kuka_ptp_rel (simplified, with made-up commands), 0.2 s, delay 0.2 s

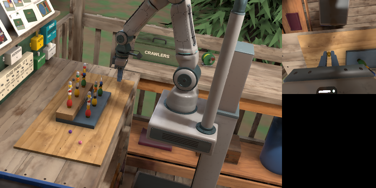R joints 4 12 -7 134 2 34 -19, 395 -66 79, 0 0 -100, -9 100 0, 12. Torso joints 519. Base. Camera -1 1448 865, 16 -86 -48, -96 -25 14

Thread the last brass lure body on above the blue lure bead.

PTP_REL {A1 -3.53, A2 -1.65, A3 1.97, A4 -3.85, A5 -0.63, A6 5.49, A7 5.98}
GRIP(0.2)
